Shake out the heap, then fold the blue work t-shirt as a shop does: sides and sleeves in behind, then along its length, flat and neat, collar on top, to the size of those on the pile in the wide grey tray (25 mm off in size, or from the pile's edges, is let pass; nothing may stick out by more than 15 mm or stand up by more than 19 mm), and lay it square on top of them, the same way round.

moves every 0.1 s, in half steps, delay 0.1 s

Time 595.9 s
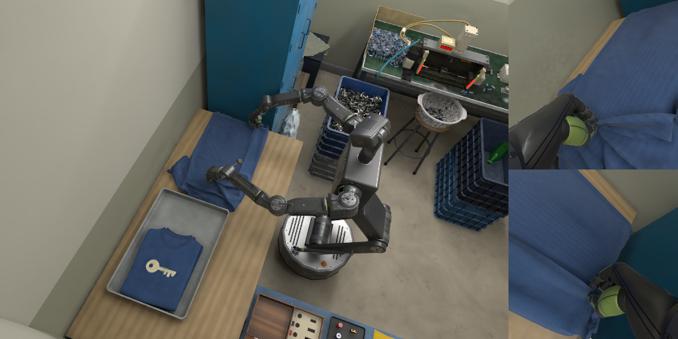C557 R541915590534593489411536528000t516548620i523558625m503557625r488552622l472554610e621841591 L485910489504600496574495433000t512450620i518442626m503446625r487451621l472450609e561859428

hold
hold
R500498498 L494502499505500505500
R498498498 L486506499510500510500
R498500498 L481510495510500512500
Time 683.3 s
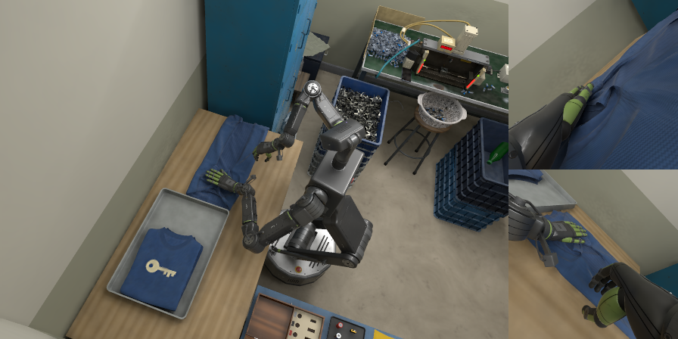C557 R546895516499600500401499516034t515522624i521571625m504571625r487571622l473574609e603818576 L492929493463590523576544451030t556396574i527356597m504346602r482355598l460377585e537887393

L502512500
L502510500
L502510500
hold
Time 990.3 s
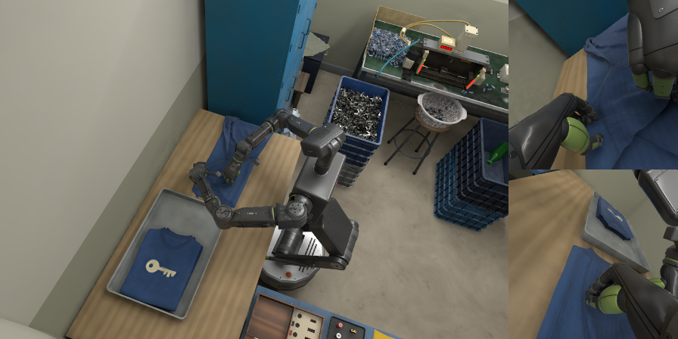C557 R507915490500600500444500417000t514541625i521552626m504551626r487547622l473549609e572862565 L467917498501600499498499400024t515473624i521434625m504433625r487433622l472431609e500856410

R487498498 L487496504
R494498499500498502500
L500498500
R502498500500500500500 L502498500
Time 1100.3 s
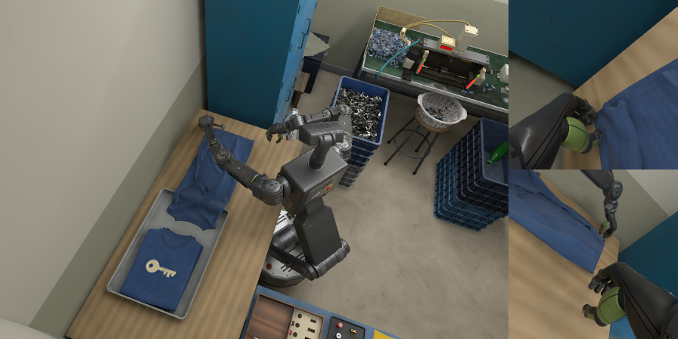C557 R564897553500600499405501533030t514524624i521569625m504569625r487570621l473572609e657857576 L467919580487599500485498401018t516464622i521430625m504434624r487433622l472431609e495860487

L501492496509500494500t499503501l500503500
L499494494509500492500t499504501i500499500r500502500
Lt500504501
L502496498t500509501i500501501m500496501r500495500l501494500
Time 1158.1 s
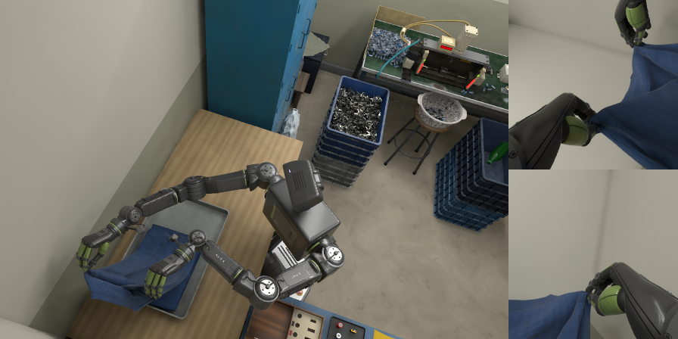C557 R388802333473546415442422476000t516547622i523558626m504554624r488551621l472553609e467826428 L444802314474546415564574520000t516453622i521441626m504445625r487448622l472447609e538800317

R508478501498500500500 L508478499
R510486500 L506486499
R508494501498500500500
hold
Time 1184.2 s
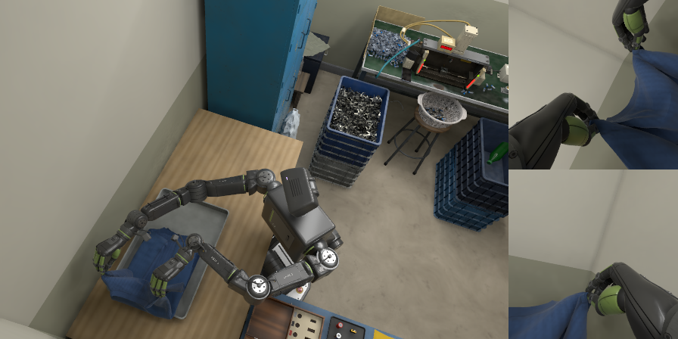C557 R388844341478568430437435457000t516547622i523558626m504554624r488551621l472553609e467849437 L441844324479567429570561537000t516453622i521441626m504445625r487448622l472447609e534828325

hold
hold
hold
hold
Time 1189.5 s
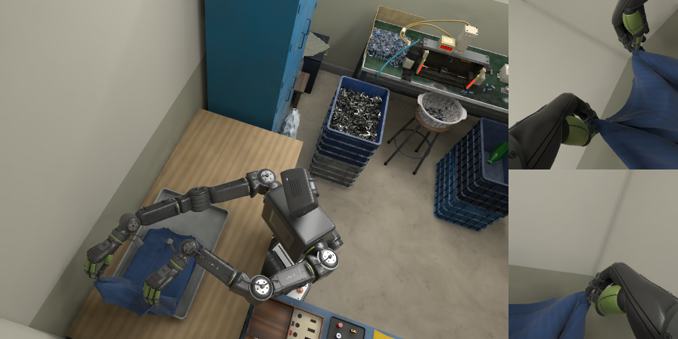C557 R386834335480574435434441454000t516547622i523558626m504554624r488551621l472553609e471834421 L438835317480573435572556541000t516453622i521441626m504445625r487448622l472447609e534823326

R504500522494502499500 L484504523
R504500520494502499500 L485504521502500500500
R505498517496502499500 L487504521
R505498517496504499500 L487504521
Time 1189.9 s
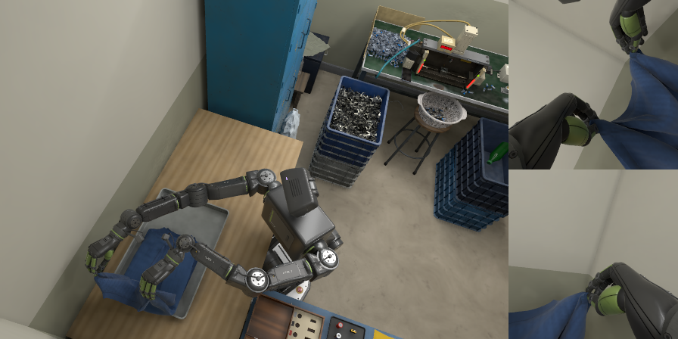C557 R385835339480571433432440457000t516547622i523558626m504554624r488551621l472553609e469837426 L434836322481574435572555542000t516453622i521441626m504445625r487448622l472447609e532824332

R504500520 L485504521
R502500522496502499500 L485504521
R503500518496502499500 L487506521
R504502511 L492516514
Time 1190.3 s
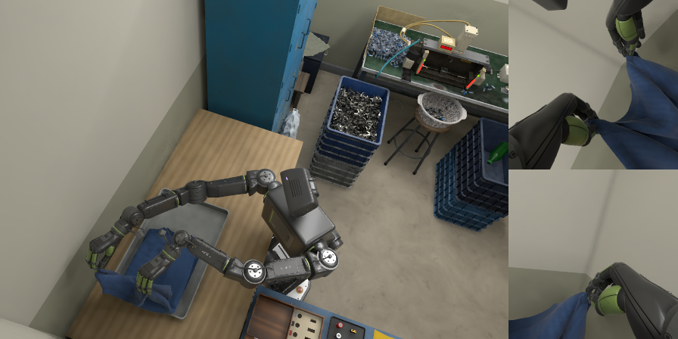C557 R385836343479569431431440460000t516547622i523558626m504554624r488551621l472553609e467841433 L429838327481574436572555542000t516453622i521441626m504445625r487448622l472447609e529826342

R505502503 L501524504502500500500
R506504499 L506528497504500499500
R506504497 L505526495504500499500
R504504501 L504528497504500499500
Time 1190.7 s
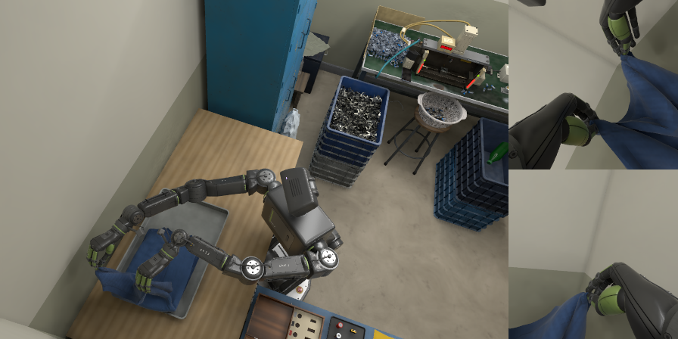C557 R385837344479569431430440461000t516547622i523558626m504554624r488551621l472553609e467842433 L428843328481575437572554543000t516453622i521441626m504445625r487448622l472447609e528829342

R504504501 L502528502504500499500e499510504
R505504503 L504528501504500499500
R506502501 L504526499504500499500
R506502499 L504528497504500499500
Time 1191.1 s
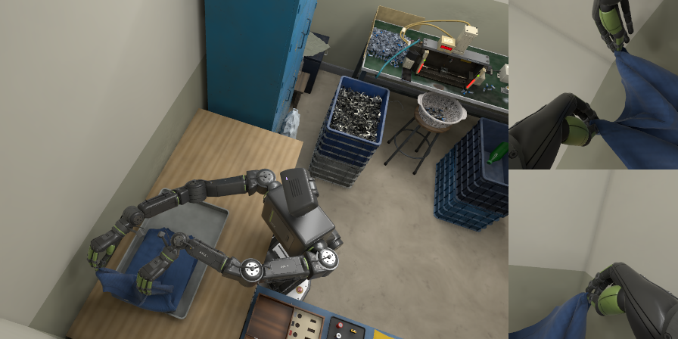C557 R384838345479569431430440461000t516547622i523558626m504554624r488551621l472553609e467843434 L428850329482577439573552544000t516453622i521441626m504445625r487448622l472447609e528831341

R506502499 L504526497504500499500
R506502499 L506514499
L506504499
hold
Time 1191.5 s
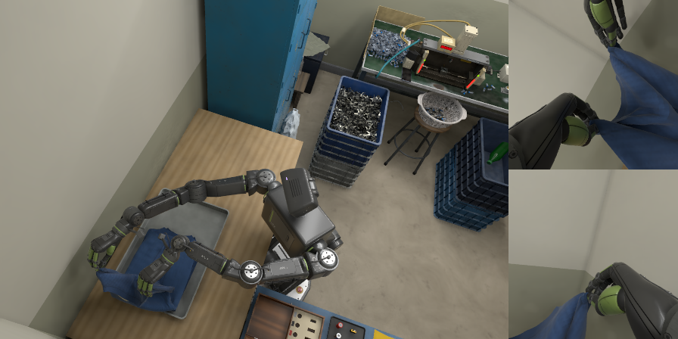C557 R384840344479569431430440461000t516547622i523558626m504554624r488551621l472553609e467844434 L428855328482578441573551545000t516453622i521441626m504445625r487448622l472447609e528833340

hold
L504496499
hold
hold
hold
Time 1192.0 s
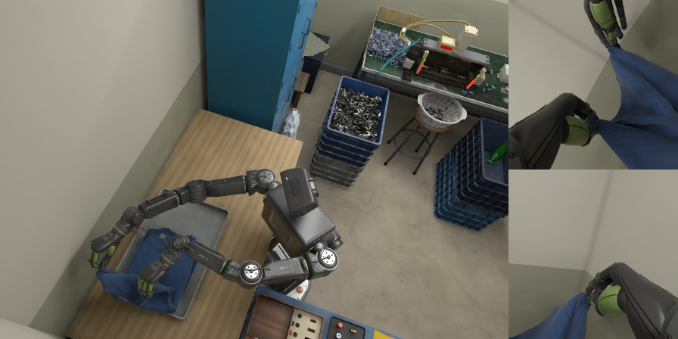C557 R384840344479569431430440461000t516547622i523558626m504554624r488551621l472553609e467844434 L428855328482578441573551545000t516453622i521441626m504445625r487448622l472447609e528833340

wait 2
R512500500 L511502506
R520504498502500502500 L517506515
R524506498504498501500 L518508519
R524506498e497502515 L517508517502500500500
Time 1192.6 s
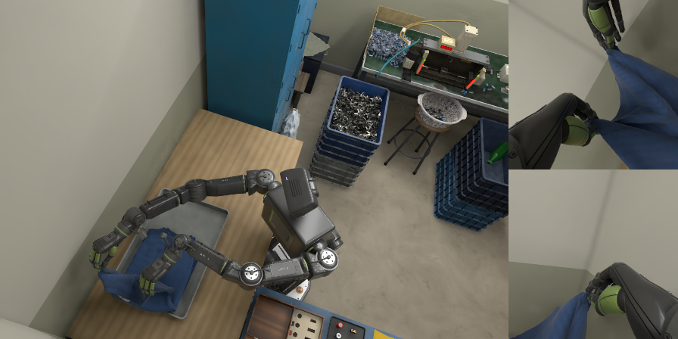C557 R387841344479570432431440460000t516547622i523558626m504554624r488551621l472553609e466845437 L430856331482578441573551545000t516453622i521441626m504445625r487448622l472447609e528834339

R526508497504498499500 L517508517
R524506498 L517506517502500498500
R524506498504498501500 L517506517
R522506498504498501500 L517508517
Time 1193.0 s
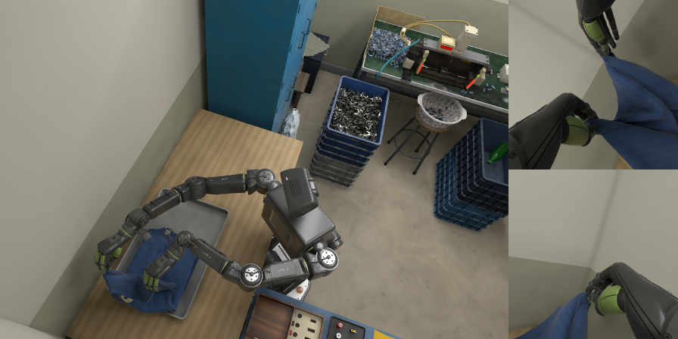C557 R391843344480572433432441457000t516547622i523558626m504554624r488551621l472553609e466846441 L433858335483579441574550546000t516453622i521441626m504445625r487448622l472447609e528835338

R518510499504498499500 L515508514502498500500
R512516500504498499500 L514506510
R508516501504498501500 L514506510502500500500
R508516499506498501500 L514506508502500500500
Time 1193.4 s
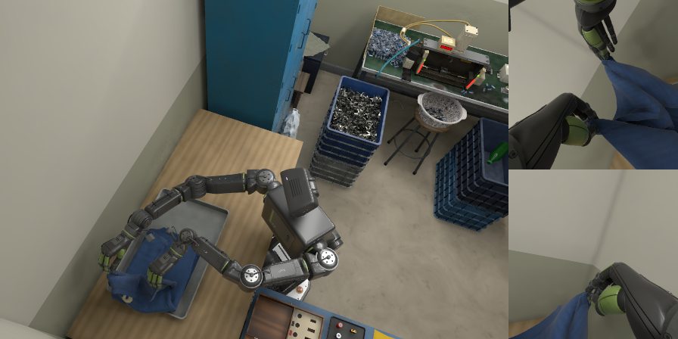C557 R393847344480574435432442455000t516547622i523558626m504554624r488551621l472553609e466848442 L435860338483580442574549547000t516453622i521441626m504445625r487448622l472447609e528836337

R508516499506498501500 L514506508504500499500
R508516501504498499500 L514506510
R508516501504498499500 L512506510
R508514501504498501500 L512504508502500500500
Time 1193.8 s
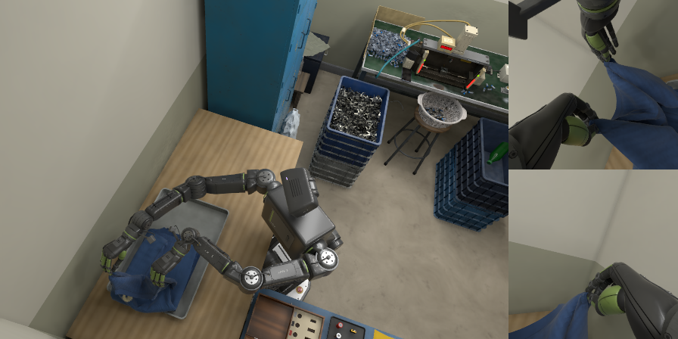C557 R394851344481576438433444451000t516547622i523558626m504554624r488551621l472553609e466849442 L438862340484581443574548548000t516453622i521440626m504445625r487448622l472447609e529837336

R506508501 L509502504e498498502
R504500501502500500500 L506500501e500492502
Le499494504
hold
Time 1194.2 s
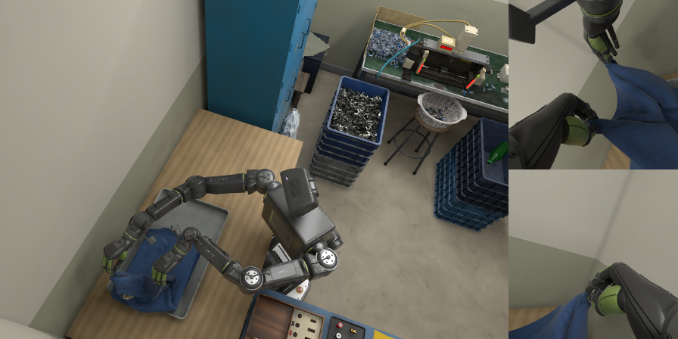C557 R394852344482577439433445450000t516547622i523558626m504554624r488551621l472553609e466849442 L438863341484581444574547548000t516453622i521441626m504445625r487448622l472447609e529836336

hold
hold
L502498500
R504496497 L502498502
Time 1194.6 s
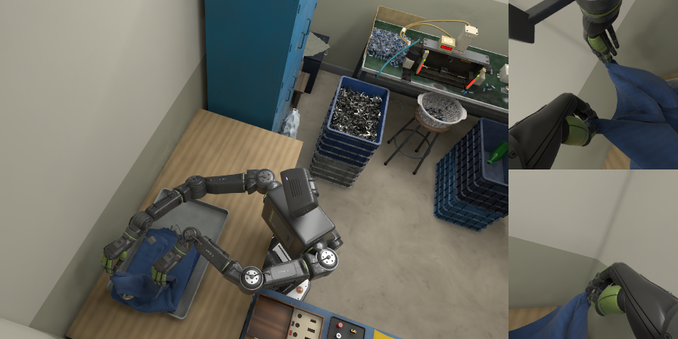C557 R394852344482577439433445450000t516547622i523558626m504554624r488551621l472553609e466849442 L438863341484581444574547548000t516453622i521440626m504445625r487448622l472447609e529836336

hold
hold
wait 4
R506502509 L509496503
R506506519502500500500 L515496505
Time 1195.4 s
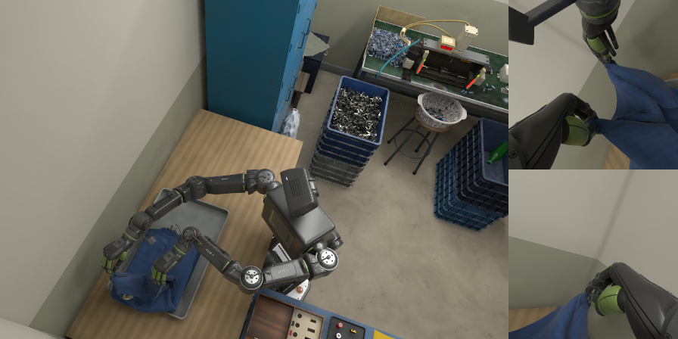C557 R394852344482577439433445450000t516547622i523558626m504554624r488551621l472553609e466850443 L438863341484581444574547548000t516453622i521440626m504445625r487448622l472447609e529836336

R505508526 L518496507502500500500
R506508523502498502500 L518496507
R506510523504498501500 L517496505
R506510523 L515498505
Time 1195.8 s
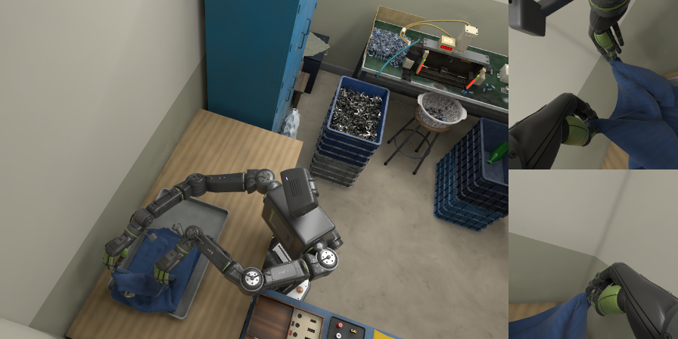C557 R394855349482578440434445449000t516547622i523558626m504554624r488551621l472553609e466851448 L441863343484582445574547548000t516453622i521441626m504445625r487448622l472447609e529836334

R504508524502500500500 L516498507502500500500
R504506524502500500500 L518498507
R506508523504500499500 L518498507
R508508523 L517498505
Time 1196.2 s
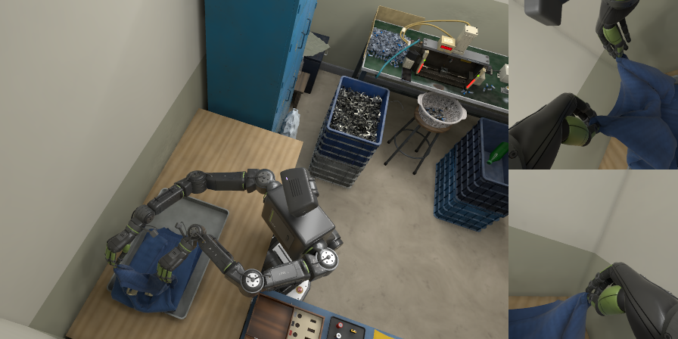C557 R395857355482579442434447448000t516547622i523558626m504554624r488551621l472553609e466853453 L444863344484582446574546549000t516453622i521440626m504445625r487448622l472447609e530836333

R508508521502500500500 L516498507502500498500
R506508523502500500500 L516498507
R506508523 L516498509
R506508523504500499500 L518498507
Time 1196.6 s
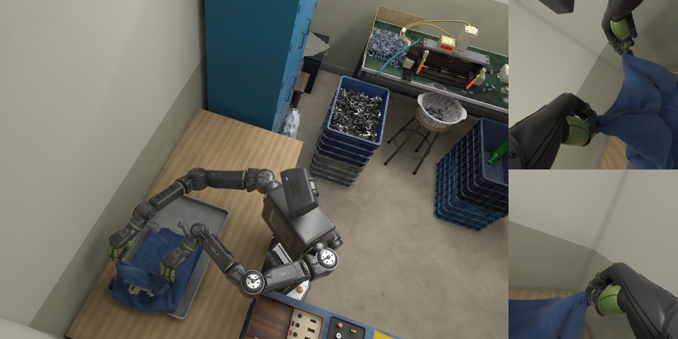C557 R395860360482580443433448447000t516547622i523558626m504554624r488551621l472553609e467854458 L447863346485583446575545549000t516453622i521440626m504445625r487448622l472447609e530836332

R508508521 L518498507502500500500
R507508519 L515498505
R506504511 L511498504
hold
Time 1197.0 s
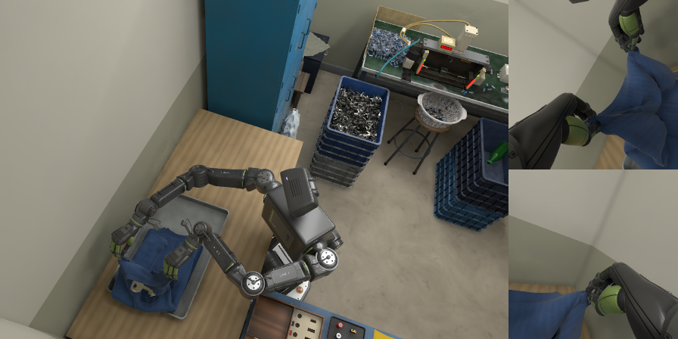C557 R396862364483581444433449446000t516547622i523558626m504554624r488551621l472553609e467855461 L449863348485583447575545549000t516453622i521440626m504445625r487448622l472447609e530836331

hold
R504496499
hold
R502496498 L502498498
R501496494 L501498494 B498499500
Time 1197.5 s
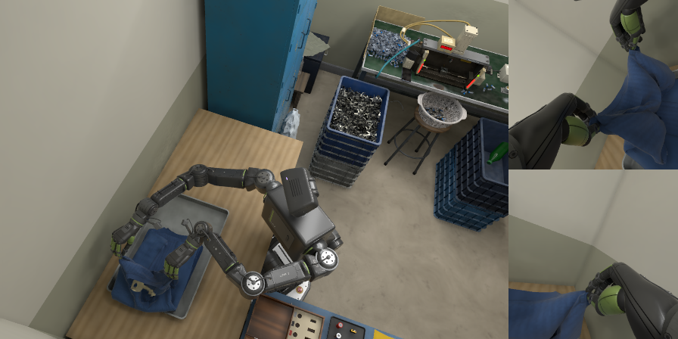C557 R396862364483581444433449446000t516547622i523558626m504554624r488551621l472553609e467855461 L450863348485583447575545549000t516453622i521440626m504445625r487448622l472447609e530836331

R500496490 L500498488 B496497500
R500496488 L499496484 B493495500
R497496484 L497496484 B492494500
R494498479 L494496481 B490494500
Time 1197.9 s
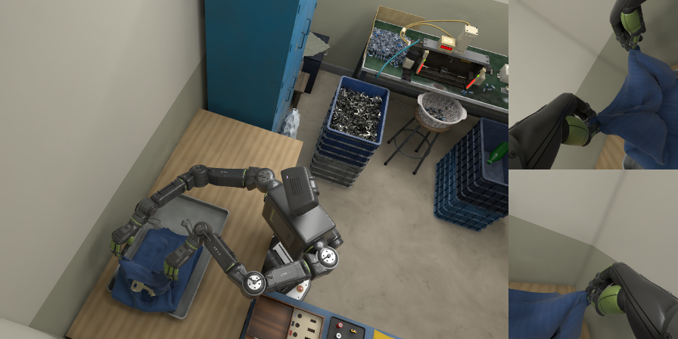C557 R396862364483581444433449446000t516547622i523558626m504554624r488551621l472553609e468855461 L450863348485583447575545549000t516453622i521440626m504445625r487448622l472447609e532836333

R493498475 L492498477 B489493500
R493496473 L493498471 B488492500
R493494473 L493496471 B488491500
R491496473 L491496471 B488491500
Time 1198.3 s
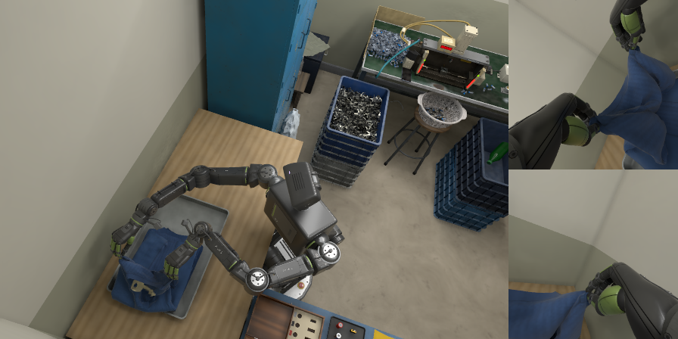C557 R396862364483581444433449446000t516547622i523558626m504554624r488551621l472553609e470854459 L450863347485583447575544549000t516453622i521440626m504445625r487448622l472447609e535837336

R491498471 L491498473 B487491500
R491496471 L491498471500500502500 B487492500
R493496471 L493498471 B488492500
R495496474 L495496472 B489492500
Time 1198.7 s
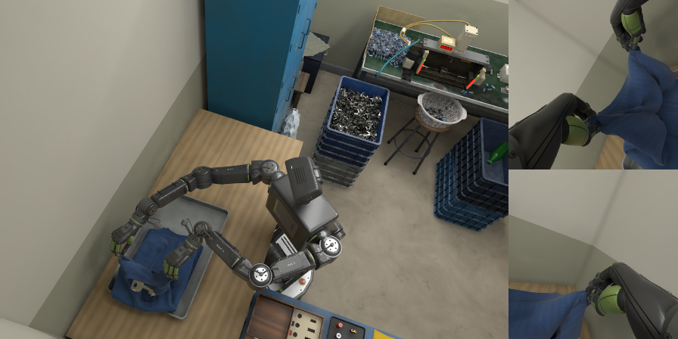C557 R396862364483581444433449446000t516547622i523558626m504554624r488551621l472553609e472852457 L449863348485583447574545549000t516453622i521440626m504445625r487448622l472447609e538837340

R494498477 L494498477 B490493500
R494498481 L494498481 B491494500
R497496482 L495498483e500494500 B492495500
R500496488 L498498486 B494496500
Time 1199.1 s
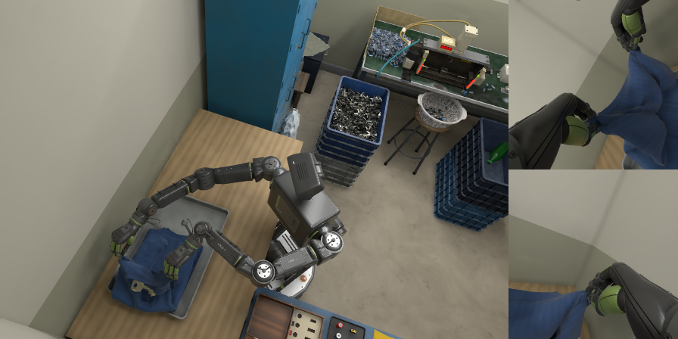C557 R396862364483581444433449446000t516547622i523558626m504554624r488551621l472553609e475851455 L449863348485583447575545549000t516453622i521440626m504445625r487448622l472447609e541837343

R501496492 L501496492 B496497500
hold
L502498498
L504498497
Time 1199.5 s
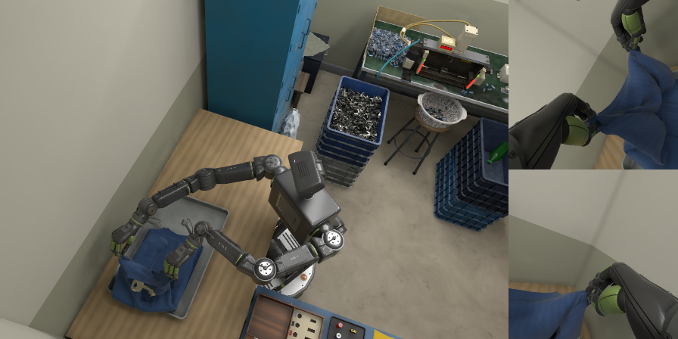C557 R396862364483581444433449446000t516547622i523558626m504554624r488551621l472553609e476850454 L449863348485583447575545549000t516453622i521440626m504445625r487448622l472447609e541836345

hold
hold
hold
hold
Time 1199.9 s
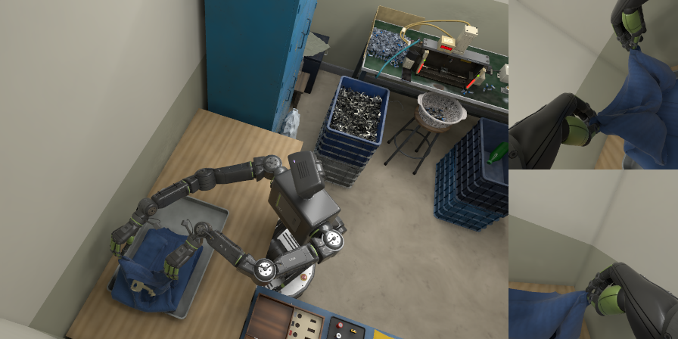C557 R396862364483581444433449446000t516547622i523558626m504554624r488551621l472553609e475850454 L450863348485583447574545549000t516453622i521440626m504445625r487448622l472447609e541836344

hold
hold
R512500512 L510502510
R518506523 L516506522498500500500
R520508531 L519508527
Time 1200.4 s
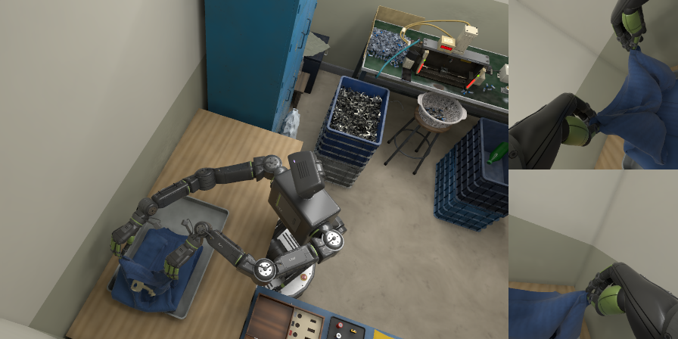C557 R397863366483581444433449446000t516547622i523558626m504554624r488551621l472553609e475852459 L450864349485583447574545549000t516453622i521440626m504445625r487448622l472447609e541837345

R519508529498500500500 L519508527498500500500
R519506527 L519510525498500500500
R519508525 L519510525498500500500
R519508527 L519510525498500500500
